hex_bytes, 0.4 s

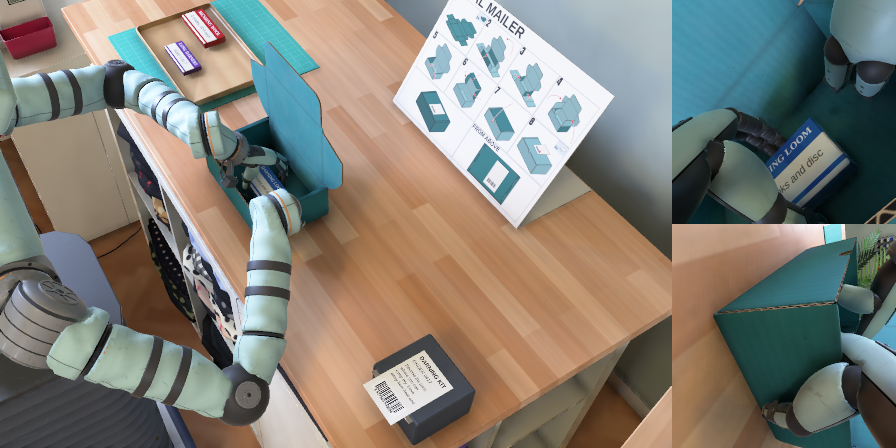R -69 1088 893, 48 84 24, -48 2 88, 5, tips 11 31 104, 18 47 104, 3 48 104. L -137 1092 984, 0 100 0, -85 0 -53, 66, tips 12 0 104, 17 -78 105, 3 -78 105. Base. Camera 1108, 0 78 63, 100 0 0

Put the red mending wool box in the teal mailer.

800800800800800800FFF8008008008008008008008008007F77FD5AE8008008002D2800800800800800800800800800800800800
